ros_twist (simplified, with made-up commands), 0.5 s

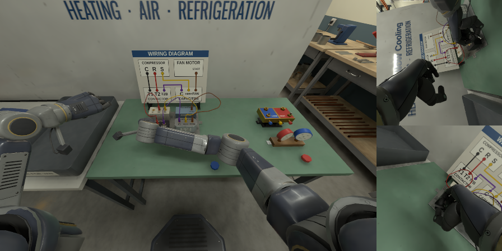R 520 210 59, 16 16 -97, 94 28 20, 1, tips 18 34 106, 19 57 108, 6 45 65, -10 42 57, -21 41 52. L 520 358 233, 77 30 -57, -43 89 -12, 15, tips 17 -26 107, 17 -68 108, 7 -44 74, -10 -40 66, -22 -39 59. Base. Camera 112 0 570, 67 -2 -74, -2 -100 0

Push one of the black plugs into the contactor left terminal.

right_twist: {linear: {x: 0.053, y: -0.006, z: 0.055}, angular: {x: -0.84, y: -0.64, z: 0.52}}
right_gripper: {position: 0.000}
right_thumb: {thumb_x: 0.000, thumb_y: 0.000, thumb_z: 0.000}
right_index: {index_x: 0.000, index_y: 0.000, index_z: 0.000}
right_middle: {middle_x: 0.000, middle_y: 0.000, middle_z: 0.000}
right_ring: {ring_x: 0.000, ring_y: 0.000, ring_z: 0.000}
right_little: {little_x: 0.000, little_y: 0.000, little_z: 0.000}
left_twist: {linear: {x: 0.000, y: 0.000, z: 0.000}, angular: {x: 0.00, y: 0.00, z: 0.00}}
left_gripper: {position: 0.015}
left_thumb: {thumb_x: 0.000, thumb_y: 0.000, thumb_z: 0.000}
left_index: {index_x: 0.000, index_y: 0.000, index_z: 0.000}
left_middle: {middle_x: 0.000, middle_y: 0.000, middle_z: 0.000}
left_ring: {ring_x: 0.000, ring_y: 0.000, ring_z: 0.000}
left_little: {little_x: 0.000, little_y: 0.000, little_z: 0.000}
cmd_vel: {linear: {x: 0.000, y: 0.000}, angular: {z: 0.000}}
